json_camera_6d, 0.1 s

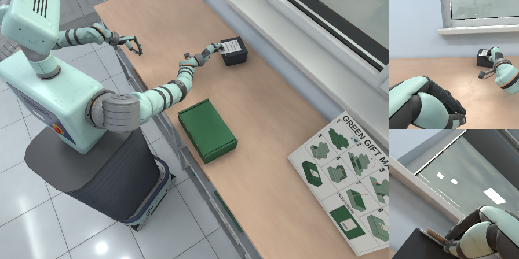R 126 -411 1284, 73 -25 64, 45 -53 -72, 0, tips 13 37 104, 18 46 105, 3 49 106. L -264 -372 1218, 56 68 46, -57 73 -38, 0, tips 12 -34 104, 18 -42 105, 4 -41 105. Base. Camera 1021, -4 -47 -88
{"right": {"position": [0.126, -0.411, 1.284], "rotation": [-0.520, -0.810, 0.271, 0.448, -0.528, -0.721], "gripper": 0.000, "thumb": [0.013, 0.037, 0.104], "index": [0.018, 0.046, 0.105], "middle": [0.003, 0.049, 0.106]}, "left": {"position": [-0.264, -0.372, 1.218], "rotation": [0.598, 0.051, -0.800, -0.569, 0.729, -0.380], "gripper": 0.000, "thumb": [0.012, -0.034, 0.104], "index": [0.018, -0.042, 0.105], "middle": [0.004, -0.041, 0.105]}, "base": [0.000, 0.000, 0.000]}

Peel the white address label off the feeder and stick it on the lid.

{"right": {"position": [0.126, -0.412, 1.283], "rotation": [-0.518, -0.812, 0.270, 0.453, -0.528, -0.718], "gripper": 0.000, "thumb": [0.014, 0.050, 0.099], "index": [0.017, 0.037, 0.101], "middle": [0.004, 0.040, 0.102]}, "left": {"position": [-0.264, -0.372, 1.218], "rotation": [0.598, 0.050, -0.800, -0.569, 0.729, -0.380], "gripper": 0.000, "thumb": [0.013, -0.037, 0.103], "index": [0.018, -0.039, 0.104], "middle": [0.004, -0.040, 0.104]}, "base": [0.000, 0.000, 0.000]}
